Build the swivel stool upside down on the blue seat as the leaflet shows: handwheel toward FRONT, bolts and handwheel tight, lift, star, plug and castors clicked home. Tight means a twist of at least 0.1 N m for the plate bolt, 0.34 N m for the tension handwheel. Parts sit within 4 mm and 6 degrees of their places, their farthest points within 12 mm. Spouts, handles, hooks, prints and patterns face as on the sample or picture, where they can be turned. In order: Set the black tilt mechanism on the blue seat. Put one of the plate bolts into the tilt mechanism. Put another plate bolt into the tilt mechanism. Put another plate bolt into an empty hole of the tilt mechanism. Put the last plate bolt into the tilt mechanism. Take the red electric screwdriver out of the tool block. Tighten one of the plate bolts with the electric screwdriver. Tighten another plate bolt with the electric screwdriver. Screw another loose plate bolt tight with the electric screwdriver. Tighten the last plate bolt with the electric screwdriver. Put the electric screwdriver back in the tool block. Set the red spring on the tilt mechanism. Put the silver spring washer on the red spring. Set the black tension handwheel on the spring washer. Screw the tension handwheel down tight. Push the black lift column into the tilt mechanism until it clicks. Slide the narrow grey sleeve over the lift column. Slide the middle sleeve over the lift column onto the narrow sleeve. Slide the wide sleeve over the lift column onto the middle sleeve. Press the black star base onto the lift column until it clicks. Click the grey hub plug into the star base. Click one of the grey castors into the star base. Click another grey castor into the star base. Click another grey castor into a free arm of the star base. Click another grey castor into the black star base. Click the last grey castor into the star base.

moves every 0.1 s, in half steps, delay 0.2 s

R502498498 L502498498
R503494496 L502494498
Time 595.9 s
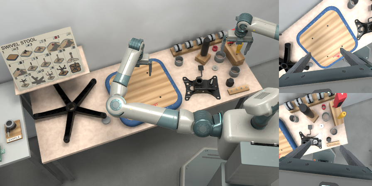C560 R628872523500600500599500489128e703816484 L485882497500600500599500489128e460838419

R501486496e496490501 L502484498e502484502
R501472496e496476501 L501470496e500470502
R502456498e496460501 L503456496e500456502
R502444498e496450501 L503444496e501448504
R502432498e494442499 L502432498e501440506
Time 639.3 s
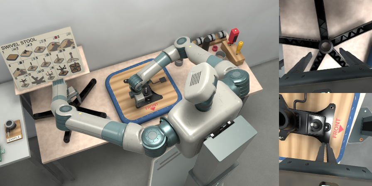C560 R483926467500600500540500408009e553843513 L376926465500600500582500558122e405817395

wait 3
R502500498
R502504498
R502506498
R502510498
R502510500
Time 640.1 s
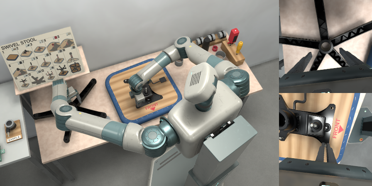C560 R483926467500600500540500408009e553844513 L376926465500600500582500558122e405817395

R502512500
R502498500
hold
hold
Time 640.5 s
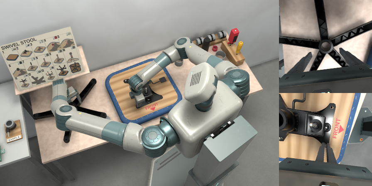C560 R483927467500600500540500408009e553844513 L376926465500600500582500558122e405817395

hold
hold
hold
hold
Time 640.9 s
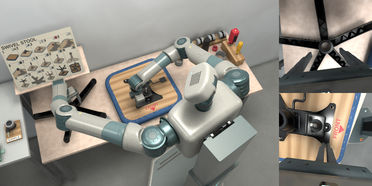C560 R483927467500600500540500408009e553844513 L376926465500600500582500558122e405817395

R502502498
R502504498
R502508498
hold
R504506501
R502506498
R504504499
hold
R502504498
hold
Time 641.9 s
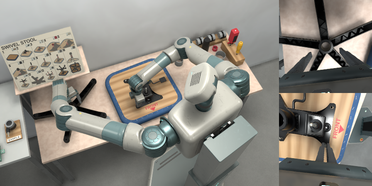C560 R483927467500600500540500408009e553844513 L376926465500600500582500558122e405817395

hold
R500504500
R502506500
R502504502
R504500501
R504500499
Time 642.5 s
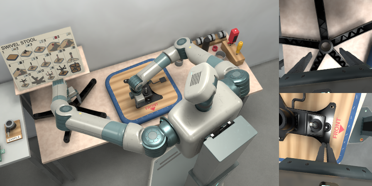C560 R482928467500600500540500408009e553845512 L376926465500600500582500558122e405817395

R504502499
R504506499
R502508500
R502508500
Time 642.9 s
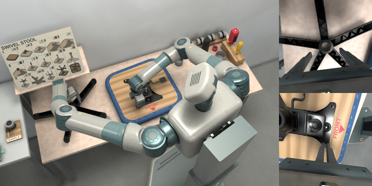C560 R482928467500600500540500408009e553845512 L376926465500600500582500558122e405817395

R502508500
R502508500500500502500
R502508498
R502508500
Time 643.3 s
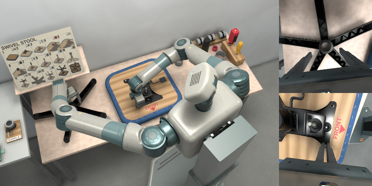C560 R482930467500600500540500408010e553846512 L376926465500600500582500558122e405817395

R502508500
R502510500
R502510498500500500500
R504508499
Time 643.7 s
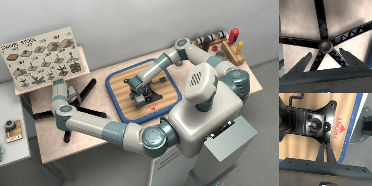C560 R482930467499600499540500408009e553846512 L376926465500600500582500558122e405817395

R504506499
R504506499498500498500
hold
R502498500500500500500
hold
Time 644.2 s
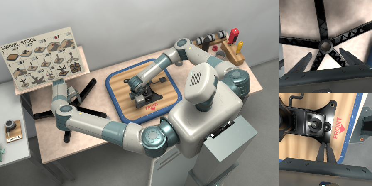C560 R482930467500600499540499408009e553846512 L376926465500600500582500558122e405817395

hold
hold
hold
R502498500500500502515
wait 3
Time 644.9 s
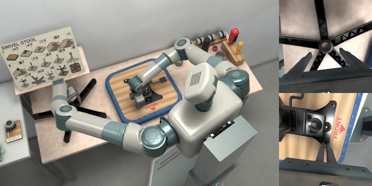C560 R482930467500600499540499408009e553846512 L376926465500600500582500558122e405817395

hold
hold
hold
R504498501502500500500
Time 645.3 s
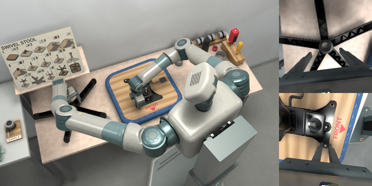C560 R482930467499600499540499408024e554846512 L376926465500600500582500558122e405817395

hold
R504496501
R504496501
hold
R504498501502500500476
hold
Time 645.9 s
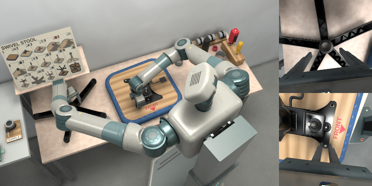C560 R482930467499600500540500408024e554846512 L376926465500600500582500558122e405817395

R502498500
hold
hold
hold
R502498500500500500510
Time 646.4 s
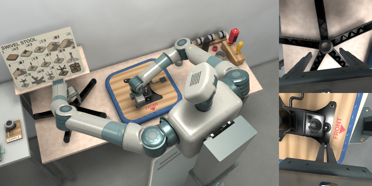C560 R483930467499600500540500408009e553846512 L376926465500600500582500558122e405817395

R502498500500500500508
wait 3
R502496498
R502492498
R502486498
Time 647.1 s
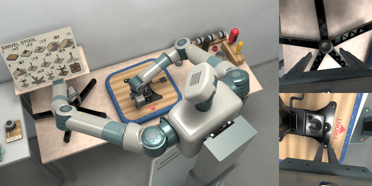C560 R483930467499600500540500408017e553846512 L376926465500600500582500558122e405817395

R502476498
R504464501
R508452501
R523438505
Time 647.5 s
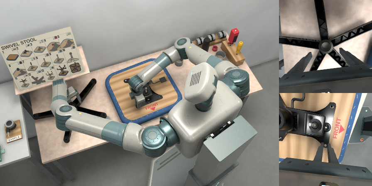C560 R483926467499600500540500408017e553844513 L376926465500600500582500558122e405817395

R543432510
R572436521
R597448528
R616466533
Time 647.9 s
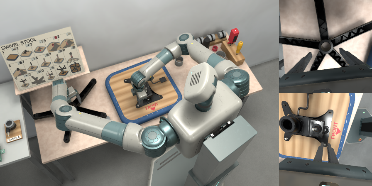C560 R489916469499600500540501408017e558838518 L376926465500600500582500558122e405817395

R626484535
R632500535
R634510536
R636514538e634494523
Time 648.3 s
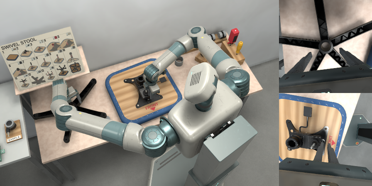C560 R509912475499600500540501408017e577836526 L376926465500600500582500558122e405817395

R636516536500500498507e637490518
R636516536e642486510
R634516536e647484503
R634516538e650482494
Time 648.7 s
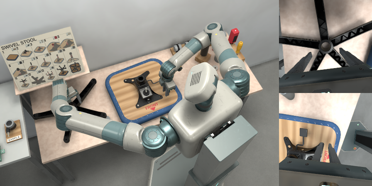C560 R532915482499600500540501408024e602834530 L376926465500600500582500558122e405817395

R634516538e654478484
R636516536e653472474
R634514536
R634514536
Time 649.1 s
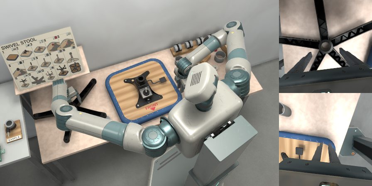C560 R555918489499600500540501408024e629831527 L376926465500600500582500558122e405817395

R635514534
R635516528
R636516522
R637516516
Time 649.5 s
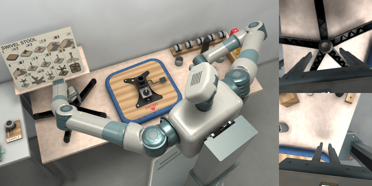C560 R579920495499600500540500408024e656824518 L377926465500600500582500558122e405817395

R638514512
R638514508
R639514506
R637516506
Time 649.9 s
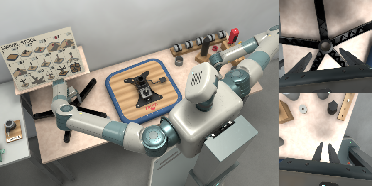C560 R603923497499600500540501408024e678816503 L377926465500600500582500558122e405817395

R637516506
R639516506
R637516506e556452417
R632520507
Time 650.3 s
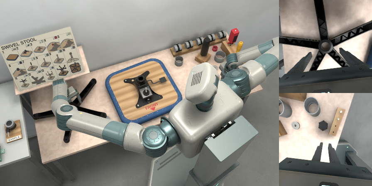C560 R630927499499600500540500408024e692805487 L377926465500600500582500558122e405817396

R619526505
R598530504
R572532502
R542526500
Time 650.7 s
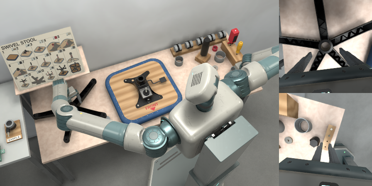C560 R648931500499600500540501408024e698799476 L377926465500600500582500558122e405818396

R520518499 L500500498
hold
R502502498
hold
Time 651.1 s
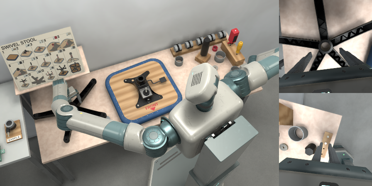C560 R653935500499600500540501408024e698799477 L377926465500600500582500558122e405818396

hold
hold
hold
R498498498
R496498497
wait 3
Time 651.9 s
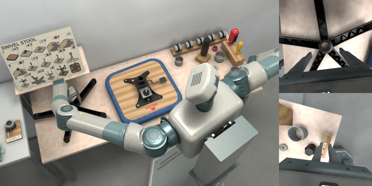C560 R653935500499600500540500408024e698799477 L377926465500600500582500558122e405818396

R500504498
R503510496
R503522496
R502530498
R500528498
